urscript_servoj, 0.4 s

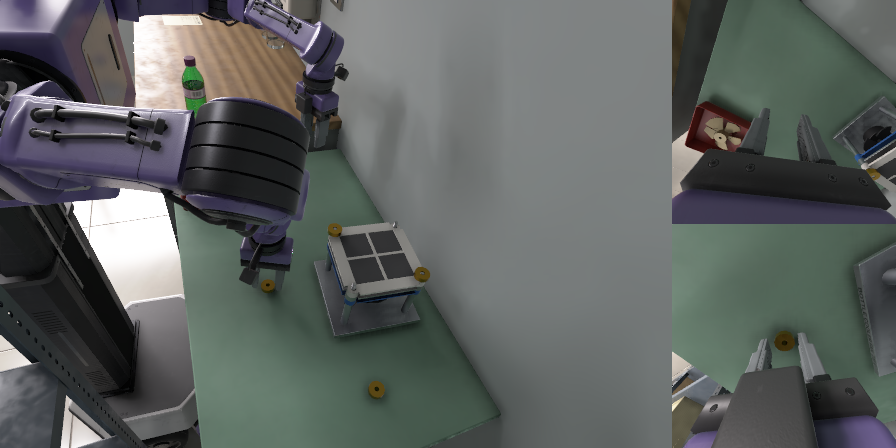R joints 112 35 28 124 -92 -47 26, 351 -194 30, 0 0 -100, 95 -31 0, 40. L joints 83 32 93 96 -60 -110 -54, 502 88 194, 0 0 -100, 44 -90 0, 40. Torso joints 816. Base. Camera 288 -655 696, 27 64 -71, 96 -27 13
servoj([1.9553, 0.6069, 0.4879, 2.1727, -1.5988, -0.8125, 0.4595]) # right
rq_move(147) # right
servoj([1.4549, 0.5636, 1.6295, 1.6841, -1.0467, -1.9223, -0.9455]) # left
rq_move(147) # left
set_torso([0.816])
set_base([0.000, 0.000, 0.0000])

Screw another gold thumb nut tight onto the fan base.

servoj([1.9032, 0.5897, 0.4855, 2.1386, -1.6549, -0.7843, 0.4837]) # right
set_base([0.000, 0.000, 0.0001])
